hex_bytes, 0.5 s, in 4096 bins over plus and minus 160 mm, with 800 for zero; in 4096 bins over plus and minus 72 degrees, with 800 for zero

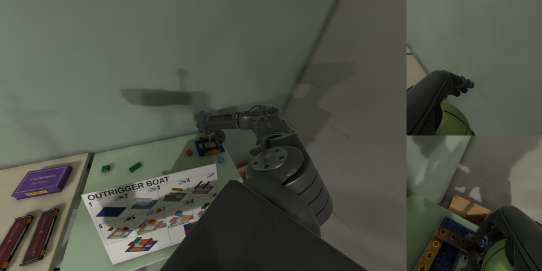R 78 662 581, -12 99 8, 97 10 21, 4, tips 17 33 107, 18 59 108, 6 45 63, -10 43 56, -22 42 51. L -528 133 150, 23 37 90, 97 -4 -23, 96, tips 15 12 123, 21 -106 124, 4 -106 125, -13 -107 122, -28 -104 102. Base. Head -50 46. Camera 689, 0 72 69, 100 0 0

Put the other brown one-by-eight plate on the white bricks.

8087DE7DA800800800E5E8037808277E788D830800800800800800800800800800802802805800800800000800800800800800800800800800800800800800800800800800800800800
